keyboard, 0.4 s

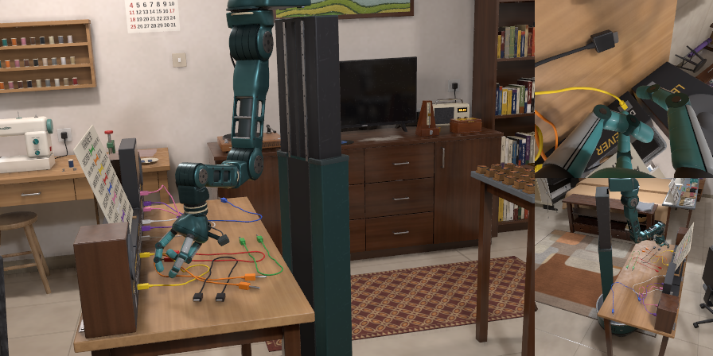R -265 557 1406, -44 80 -41, -58 -60 -55, 43, tips 0 29 107, 26 15 153, -26 15 152. Base. Camera 628, -1 23 97, 100 5 0

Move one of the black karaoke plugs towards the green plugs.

> d34 f4 w2 i1 q23 l1 x1
